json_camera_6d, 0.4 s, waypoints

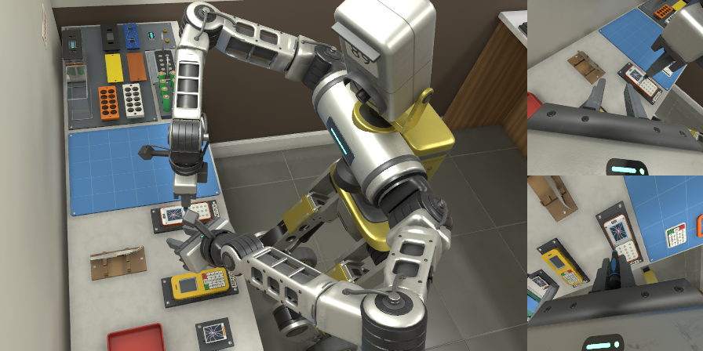R -176 50 1075, -13 61 78, -6 -79 61, 16. L -172 127 980, -65 -5 76, 65 -55 53, 34. Base. Camera 1006, 12 -61 -78
{"right": {"position": [-0.176, 0.050, 1.075], "rotation": [-0.991, -0.031, -0.134, -0.057, -0.793, 0.606], "gripper": 0.016}, "left": {"position": [-0.172, 0.127, 0.980], "rotation": [-0.388, -0.836, -0.389, 0.650, -0.547, 0.527], "gripper": 0.034}, "base": [0.000, 0.000, 0.000]}

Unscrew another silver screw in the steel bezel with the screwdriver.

{"right": {"position": [-0.176, 0.051, 1.073], "rotation": [-0.627, -0.661, 0.413, 0.769, -0.441, 0.462], "gripper": 0.000}, "left": {"position": [-0.172, 0.127, 0.981], "rotation": [-0.389, -0.836, -0.388, 0.650, -0.547, 0.527], "gripper": 0.034}, "base": [0.000, 0.000, 0.000]}
